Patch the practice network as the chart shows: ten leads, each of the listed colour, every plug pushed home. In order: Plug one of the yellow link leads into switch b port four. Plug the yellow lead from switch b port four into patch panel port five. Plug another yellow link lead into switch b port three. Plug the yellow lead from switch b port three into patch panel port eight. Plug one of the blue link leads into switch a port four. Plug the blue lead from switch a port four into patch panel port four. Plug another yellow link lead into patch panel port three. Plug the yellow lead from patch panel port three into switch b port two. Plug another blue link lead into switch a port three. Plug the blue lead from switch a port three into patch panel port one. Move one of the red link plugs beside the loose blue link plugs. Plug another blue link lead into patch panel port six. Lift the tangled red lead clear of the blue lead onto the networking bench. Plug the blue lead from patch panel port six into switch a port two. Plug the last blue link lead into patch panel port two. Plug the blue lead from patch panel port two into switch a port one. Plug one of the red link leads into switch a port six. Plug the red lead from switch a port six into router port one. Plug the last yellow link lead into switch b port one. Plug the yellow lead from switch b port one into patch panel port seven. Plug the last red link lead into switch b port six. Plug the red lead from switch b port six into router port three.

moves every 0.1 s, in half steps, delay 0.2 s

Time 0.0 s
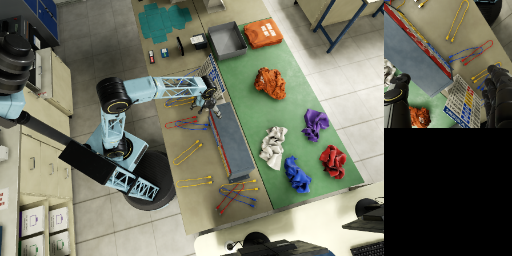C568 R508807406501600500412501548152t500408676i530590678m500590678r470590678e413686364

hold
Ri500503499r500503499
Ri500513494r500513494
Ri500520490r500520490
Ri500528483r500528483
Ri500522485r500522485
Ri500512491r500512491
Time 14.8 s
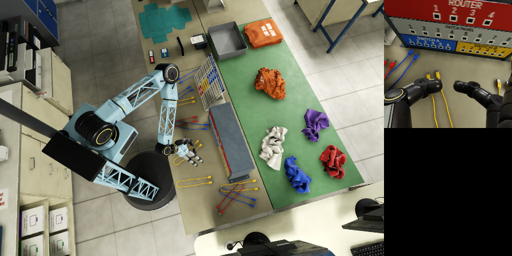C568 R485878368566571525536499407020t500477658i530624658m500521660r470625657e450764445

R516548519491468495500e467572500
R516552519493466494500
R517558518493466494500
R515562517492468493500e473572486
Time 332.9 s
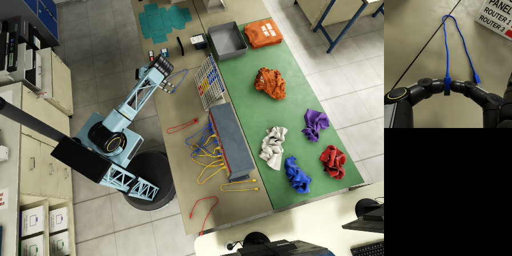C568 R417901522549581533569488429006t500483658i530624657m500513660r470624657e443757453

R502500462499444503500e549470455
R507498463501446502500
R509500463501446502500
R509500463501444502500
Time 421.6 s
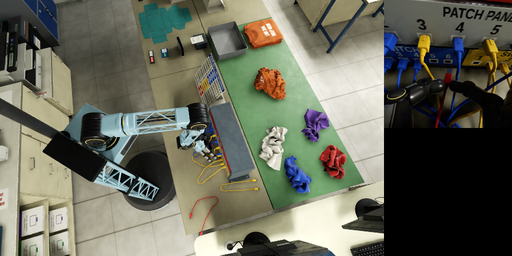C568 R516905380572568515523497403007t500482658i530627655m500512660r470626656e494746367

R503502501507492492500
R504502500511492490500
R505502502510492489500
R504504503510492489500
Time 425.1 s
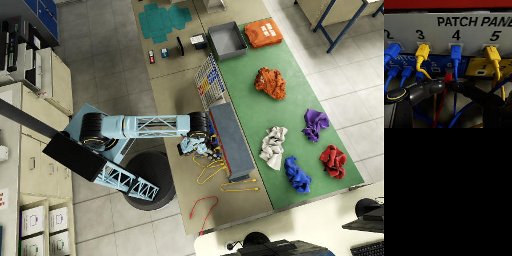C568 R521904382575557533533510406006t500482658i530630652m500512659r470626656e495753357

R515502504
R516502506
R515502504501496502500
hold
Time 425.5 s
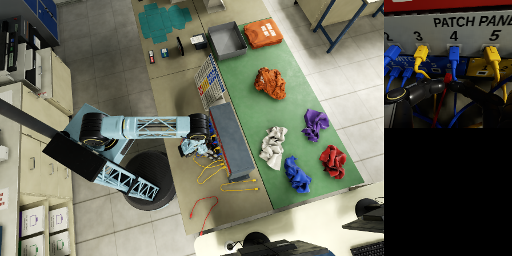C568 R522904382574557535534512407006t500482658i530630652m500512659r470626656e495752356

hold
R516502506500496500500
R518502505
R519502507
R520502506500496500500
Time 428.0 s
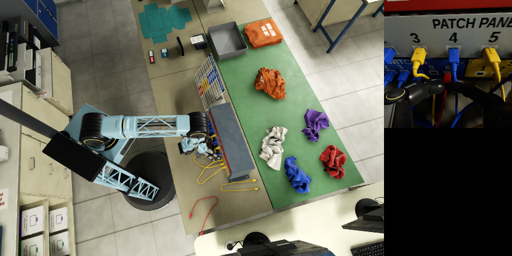C568 R523905382577558527527509404007t500481657i530628654m500512659r470626656e495753359

R500500500t500496501i500495504m500510501r500498502
R497502499t500495501m500512501
Rt500494501i500498502m500512502
R498502501496502500500m500509502
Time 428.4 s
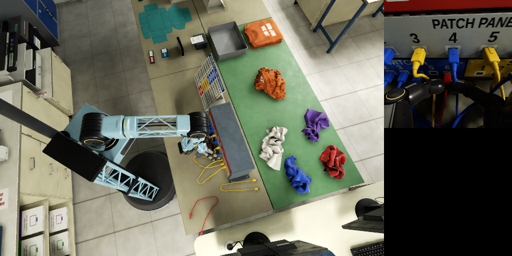C568 R523904382578557527527509404012t500480657i530624657m500516658r470625657e495753358

R497504499492506502500t500497501
R494506501487510502500m500505503
R491506500485514501500i500500501m500503503
R489506501485512501500
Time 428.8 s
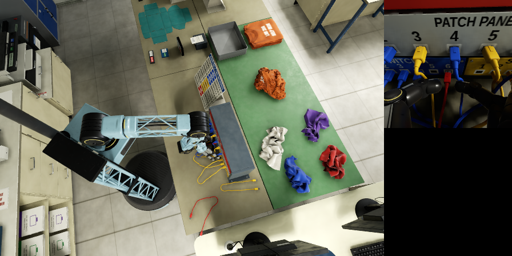C568 R522905382578558523524506403024t500476658i530623658m500523659r470624657e495753361

R493506499487510502500t500501500m500501502r500500499
R496504500m500500501
Ri500501499m500499501r500501499
Rt500501500i500502498r500503497
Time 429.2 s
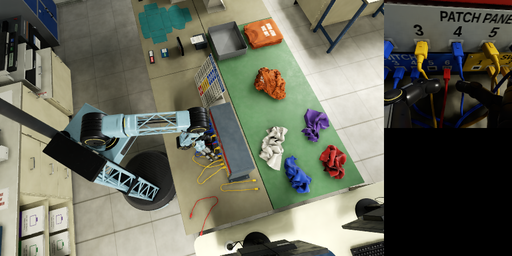C568 R520905381579560512517498401026t500475658i530623658m500524661r470624658e494753366

Rt500501500m500499501r500503497
Rm500498500r500504497
Rt500504500m500495499
Rt500504500m500494499
Rt500504500m500494500
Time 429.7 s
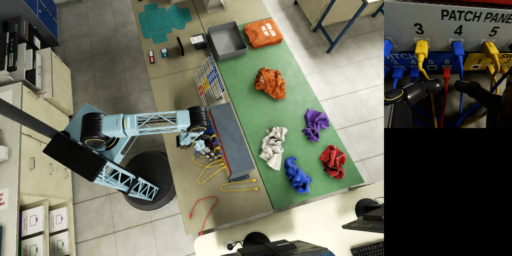C568 R520906381579560511516497401020t500477658i530623659m500521661r470622660e494753367

Rt500504500m500495500
hold
Rt500504500m500499500
Rt500502498i500501499m500495498r500498501
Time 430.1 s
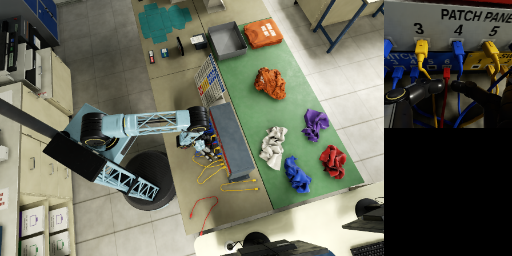C568 R520906381579560511516497401009t500481658i530622659m500514660r470625657e494753367

Rt500500499i500502498m500500501r500501500
R507500501t500500499m500499500r500501500
R512500503t500501501i500504496m500503502
R515502504t500502501i500505495m500503501
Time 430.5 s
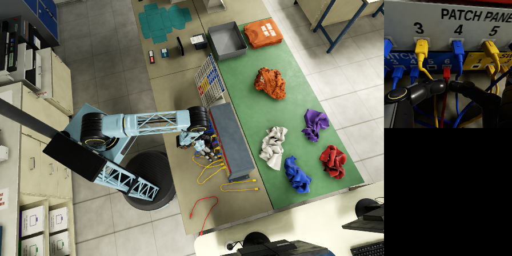C568 R520906381579560511516497401003t500484657i530622660m500511659r470623658e494753367

R515504504i500506494
R520504504i500506494m500503501r500501499
R524504504i500506494
R524504504t500498504
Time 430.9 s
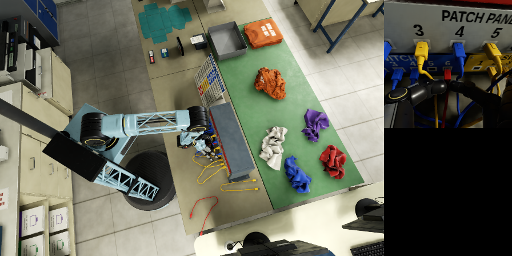C568 R521906382579560511516497401003t500486656i530623658m500513660r470623658e494753367

Rt500498502i500500499m500499500r500501499
Rt500500501i500496504m500494498r500498502
Rt500502500i500491508m500491496r500494505
Rt500503500i500489509m500491496r500491507
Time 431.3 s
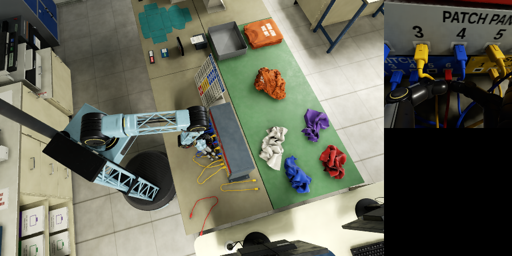C568 R522906382579560511516497401002t500487655i530625657m500513659r470623659e494753367

Rr500490507
Ri500491507m500492497r500493505
Rt500502500i500492506m500493497r500497502
Ri500492506m500494497
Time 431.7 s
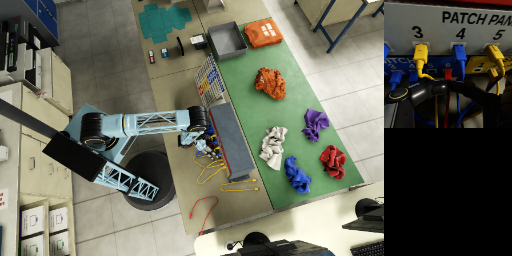C568 R523906382579560510515496401002t500487655i530619662m500512659r470612667e494753367

Rt500502501r500502498
R507502501t500500501i500496503m500497498r500505496
R500502500t500495502i500502498m500503500r500504497e500498504
R498502501t500492502i500508493m500508501r500513490
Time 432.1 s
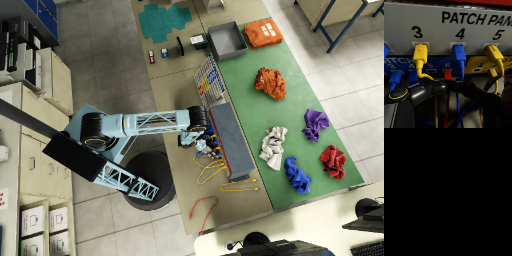C568 R523906382580560510515496401002t500487655i530616664m500512659r470607671e494753367

R497502504t500491502i500509492m500510502
R488494499t500492502i500508493m500509502r500513490
R472486493t500494502i500505495m500507502r500510491
R449474486500500500500i500502498
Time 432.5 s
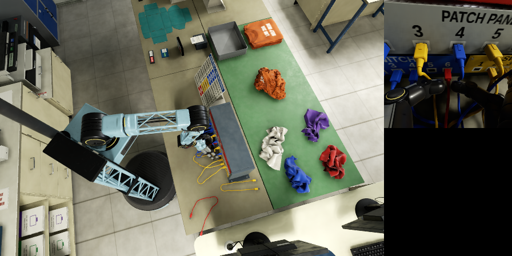C568 R522906382579560510515497401015t500479657i530623658m500518659r470614666e494753368

R431462484t500499500i500499501m500503501r500506495
R416452491500494500500t500501500
R410448502498488501500m500498500
R407454518498478501500r500504497
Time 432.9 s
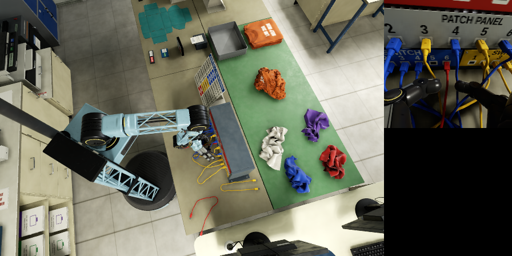C568 R510900380579560511516497401024t500475658i530626656m500523661r470620661e494749367

R405464534496468502500t500501500
R414474543496462502500m500498500
R426480548496462502500
R439486553496462502500e486500564
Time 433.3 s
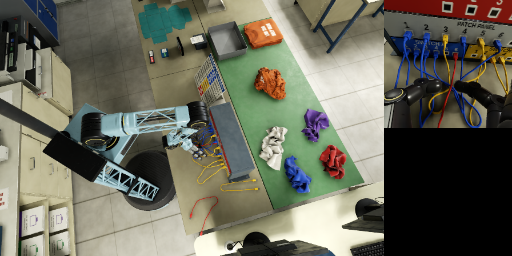C568 R491891384575562523533495406021t500477658i530625657m500522660r470624658e493747374

R449488555496460502500e485492567
R458490557495460503500
R466490558494462501500
R469490561496462500500
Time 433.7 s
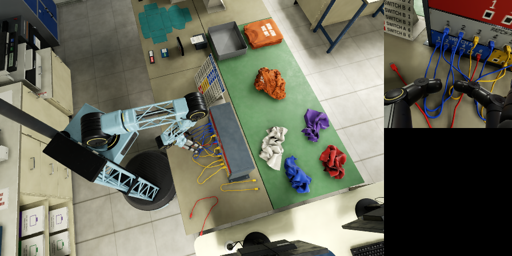C568 R479889395566564540557493418020t500477658i530625657m500520660r470624658e490746387

R469494561496462502500
R473494559495462503500
R478494561494462501500
R486496564496462500500
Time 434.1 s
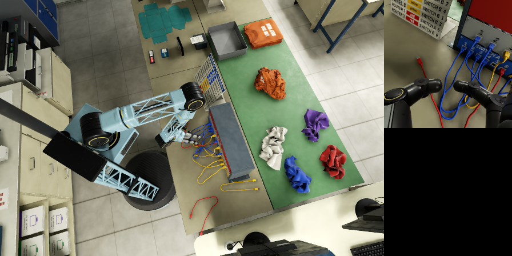C568 R472887408553566554577490437020t500477658i530625657m500520660r470624658e486741398

R497500568496462500500e472466558
R512504572495462498500e470462558
R522510574493462499500e469468552
R524532566495466498500e479494539
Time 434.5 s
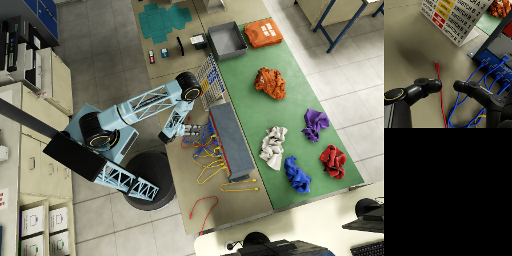C568 R470887422537568563591487460020t500477658i530625657m500520660r470624658e481734410

R521558554496472500500e485532529
R513574532498484501500e493558519
R507570514
R499550498
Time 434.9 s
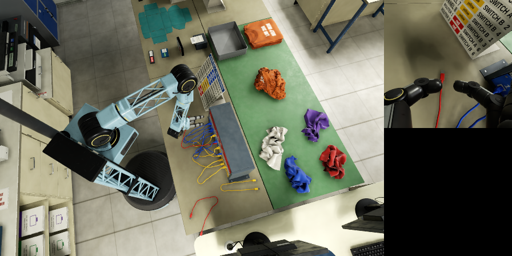C568 R474895435523570568597485482020t500477658i530625657m500520660r470624658e477739416

R498522496499500498500
hold
hold
hold
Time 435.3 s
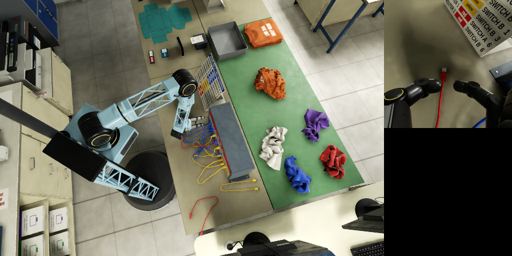C568 R474903435523569568597485483020t500477658i530625657m500520660r470624658e477745416

hold
hold
R499498498
hold
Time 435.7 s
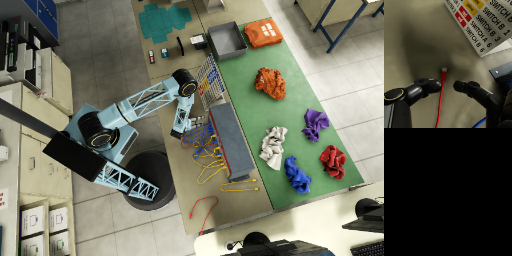C568 R474903435523570568597485483020t500477658i530625657m500520660r470624658e477745417

hold
hold
R499518512500504500500
R499534521500508500500
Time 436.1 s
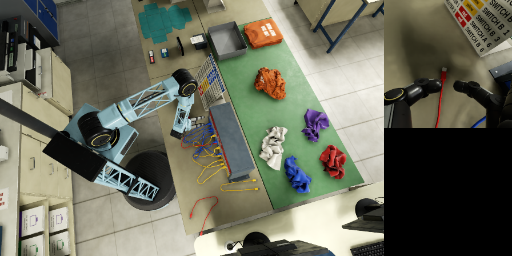C568 R474903435523570568597485483020t500477658i530625657m500520660r470624658e477745416

R497544521500508500500
R497542517500506500500
R498534510
R498524505
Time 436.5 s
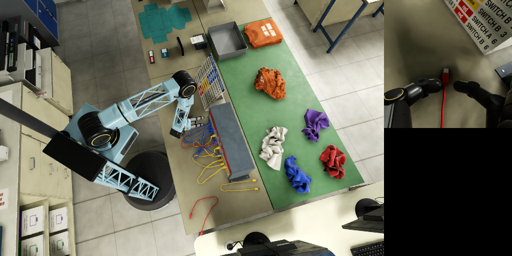C568 R474910438526570567597485479020t500477658i530625657m500520660r470624658e477750417

R502512504
hold
hold
hold
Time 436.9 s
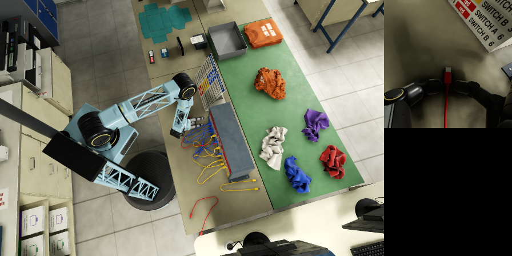C568 R474914440526570567596485478019t500477657i530625657m500520660r470624658e476755417

R500502500t500502501m500496500
Rt500504501m500494500
R499500498
Rt500504500m500494499
Rt500504500m500494500
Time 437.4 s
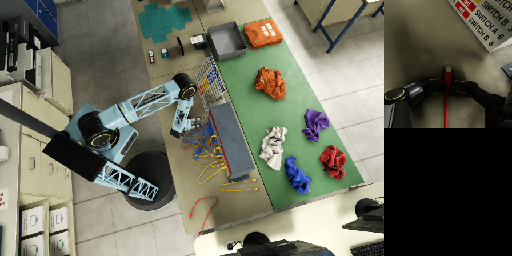C568 R474914440526570567596485478013t500480658i530625657m500516661r470624658e476755417

Rt500504500m500495500
Rt500499500m500499500
R500498500t500505496i500496503m500490493r500499501
R500484496t500511492i500493506m500481486r500496504
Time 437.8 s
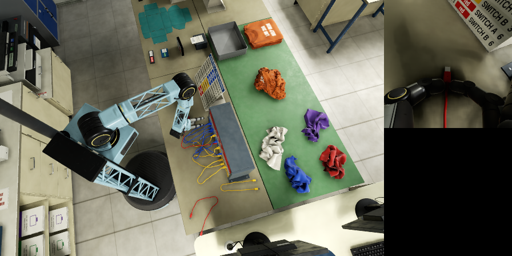C568 R473914439526570567596485478007t500482659i530625657m500513661r470624658e476755417

R498464490t500512492i500493506m500480487r500491507e502466504
R495446480t500509494i500492506m500486491r500491507e504450500
R492444473t500507495i500492506m500489494r500492506e506450495
R497462479t500509494i500492506m500486492r500492505e508466494
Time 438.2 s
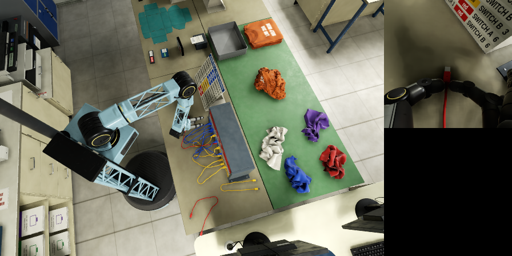C568 R473908437526570567596485478006t500482658i530617663m500511660r470616664e477749418

R499486489t500511493i500492505m500484490r500492505
Rt500512492i500492505m500481488r500492505
Rt500509494i500492505m500486492r500492505
Rt500507495i500508494m500489494r500509494
